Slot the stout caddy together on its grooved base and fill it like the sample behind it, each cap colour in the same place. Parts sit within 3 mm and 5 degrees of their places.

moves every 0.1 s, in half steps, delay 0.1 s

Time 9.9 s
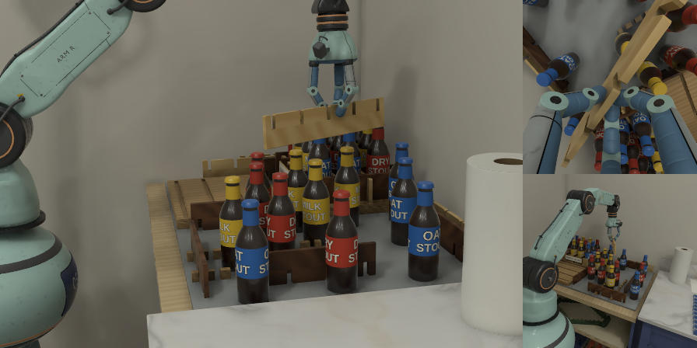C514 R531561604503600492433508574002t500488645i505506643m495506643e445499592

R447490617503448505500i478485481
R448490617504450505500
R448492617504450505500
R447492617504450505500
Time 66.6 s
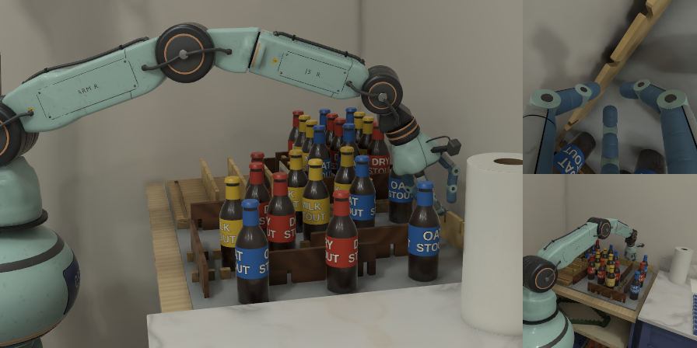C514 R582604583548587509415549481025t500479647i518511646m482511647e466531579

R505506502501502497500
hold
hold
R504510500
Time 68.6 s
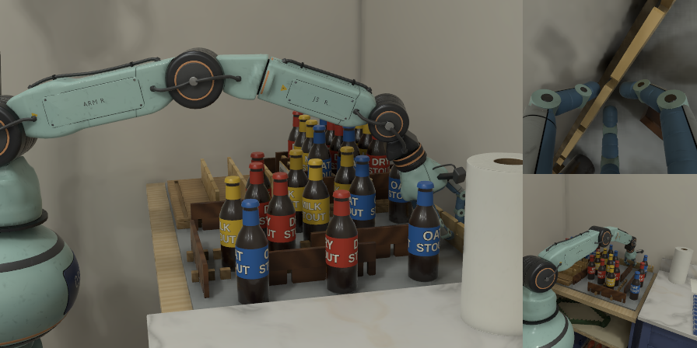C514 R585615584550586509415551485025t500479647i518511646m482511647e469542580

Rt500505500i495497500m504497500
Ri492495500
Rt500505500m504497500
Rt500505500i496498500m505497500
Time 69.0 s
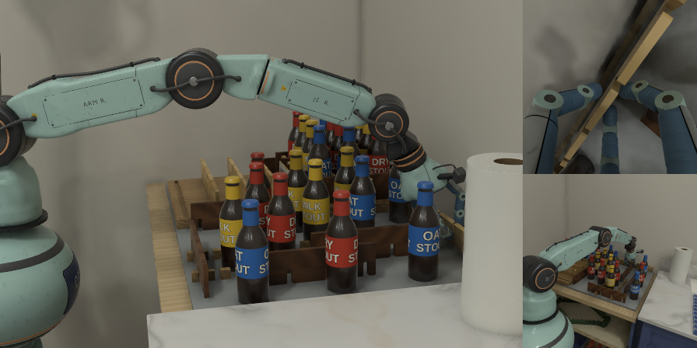C514 R585615584550586509415551485019t500483647i515509646m484509647e469542580

Rt500505500i497498500m505497500
Rt500507497i491495495m509495495
Rt500517489i478487484m521488484
Rt500523485i472483477m527484477
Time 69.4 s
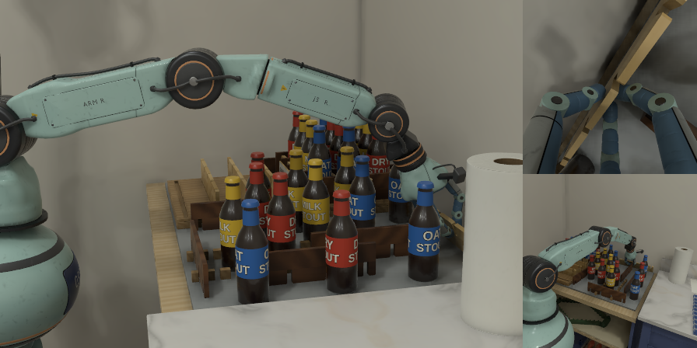C514 R585615584550586509415551485010t500486647i510507647m489507647e469542580

R497498499t500519488i481486484m519487485
R493490499t500519489i480485484m519486485
R488476497t500520488i479484483m521486484
R480464496t500521488i479484482m521485483
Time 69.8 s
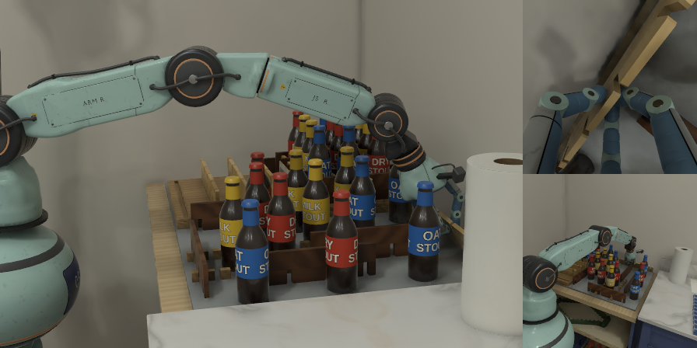C514 R585615584550586509415551485003t500488645i505506644m494506643e469540580

R473454495
R469444495t500520488i479485482m520486483
R466438494i480485483m520486484
R471448494t500519489i481485484m519487485
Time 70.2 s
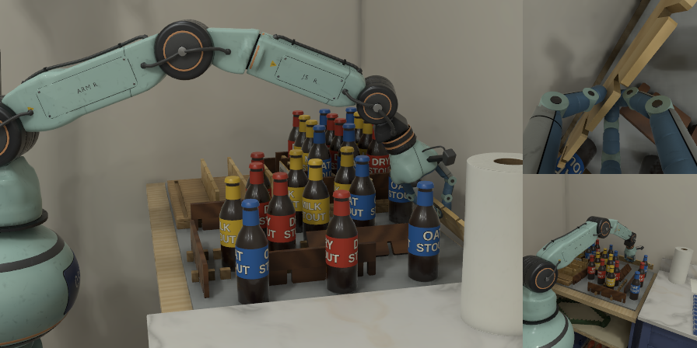C514 R579605583550586509415551485003t500488645i504506644m494506643e465527579

R479464497i481486484
hold
R498494501i481486485m518487486
Rt500518490i482486485
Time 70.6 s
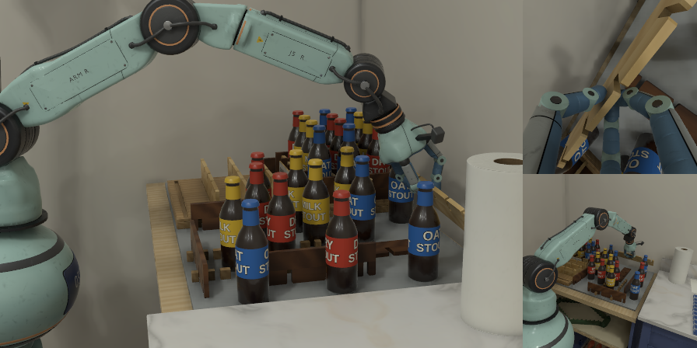C514 R575597582550586509415551485003t500488645i505506644m494506643e460518579

hold
R500496500
R497484499
R497464499
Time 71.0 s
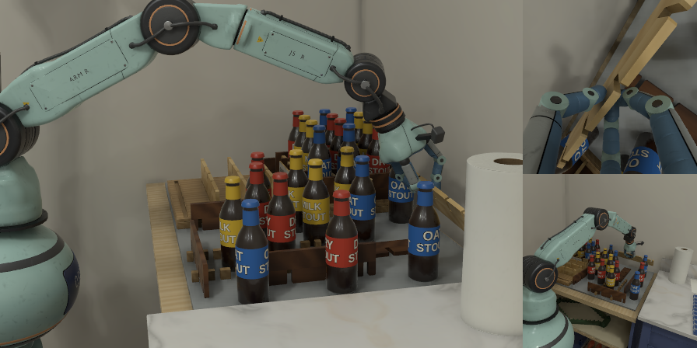C514 R575596582550586509415551485003t500487646i505506644m494506644e460518579

R496440500m517488487
R491418500
R484398503500498500500i482486486
R472390511496494502500
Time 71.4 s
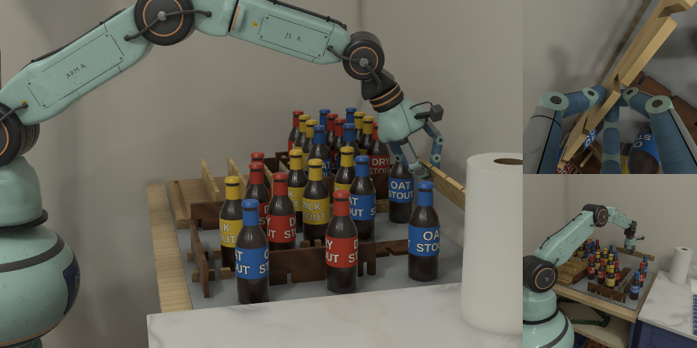C514 R574584582550586509415551485003t500487646i505506644m494506644e457513579

R447402529488478503500
R427418543480462505500
R417444550474456506500t500517490i483487486
R414466553474452506500
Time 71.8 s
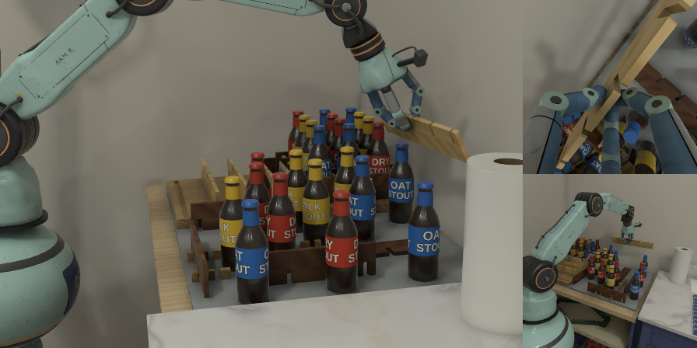C514 R563563588547588510418548468003t500487646i504506644m494506644e447499581

R417484554475450507500
R422494550475448507500
R425500548477448506500
R429500546478448506500
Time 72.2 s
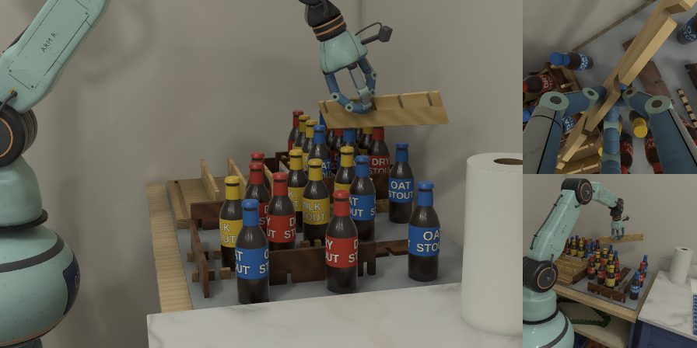C514 R545559599541591508436535432003t500487646i504506644m494506644e434488586

R433502545479448507500
R435502541479448507500
R437502540481448507500
R437502540482448508500
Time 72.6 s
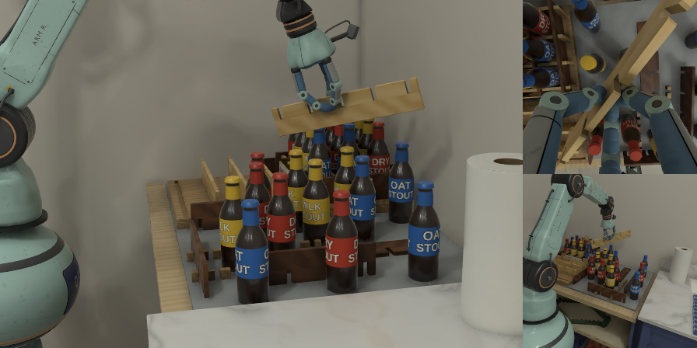C514 R529559608534594508467520408003t500487646i504506644m494506644e424482589

R437504540484448508500
R439502539485448507500
R441502539485446507500
R441502539485446507500
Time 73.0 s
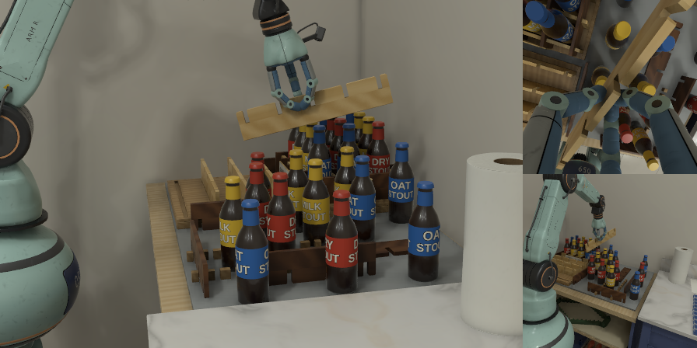C514 R515560617527596507505506400003t500487646i504506644m494506644e417479590

R439502539486446509500
R439502539486446509500
R439504539488446508500
R439502539491446509500
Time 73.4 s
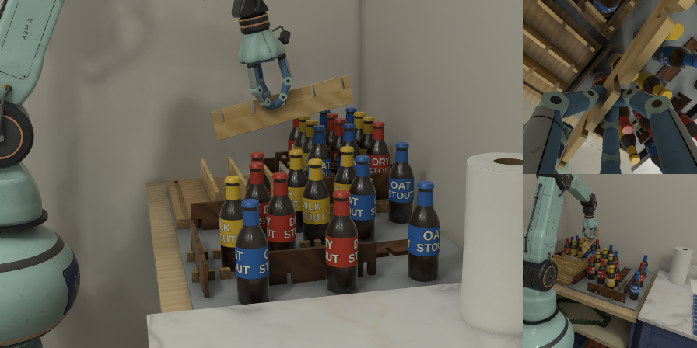C514 R502561625520598506544496410003t500487646i504506644m494506644e411476592

R437502540491446509500
R436502543493446508500
R436504543493446508500
R434504544495446509500
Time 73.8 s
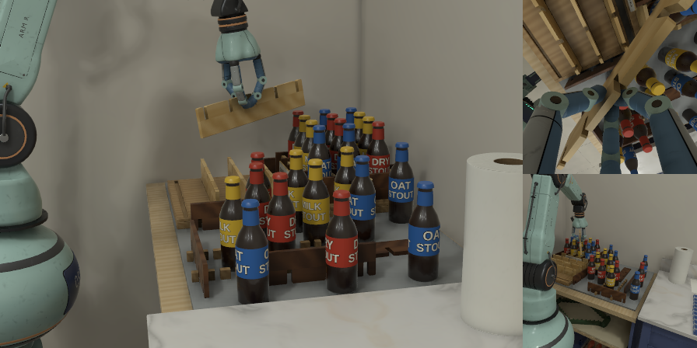C514 R488561634512599505577493436003t500487646i504506644m494506644e406475593

R431506545495446509500
R427512547495446509500
R423520549498446510500
R422532550498444510500
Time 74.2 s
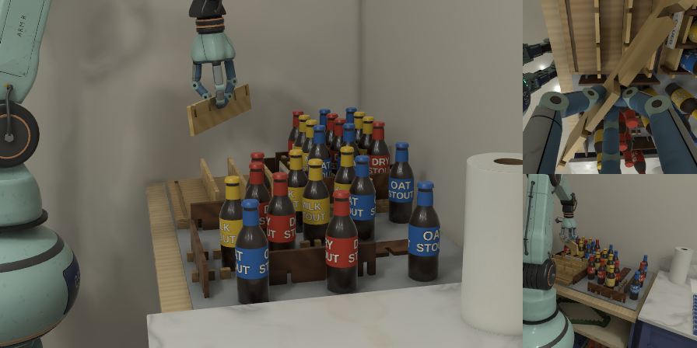C514 R472563644505600503596496473003t500487646i504506644m494506644e402473594

R424552551500446509500
R430574548500450509500
R448596535501464506500
R470610521502480504500
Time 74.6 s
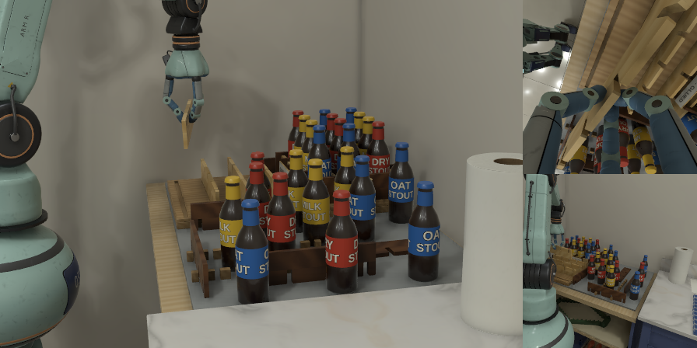C514 R455574654498600502599502513003t500487646i504506644m494506644e401474598

R486606509502492504500
R496594500
R499570498
R500546500
